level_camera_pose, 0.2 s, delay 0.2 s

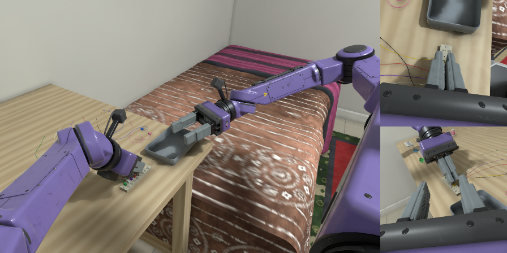R -1 382 558, -81 17 -56, -57 0 82, 50. L -111 450 503, 34 73 59, 87 1 -50, 7. Camera 486, 3 54 84, 100 -5 0
R500595389419517444443500582050 L472613376534573559587501450007

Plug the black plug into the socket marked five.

L472614376534573559587501450000
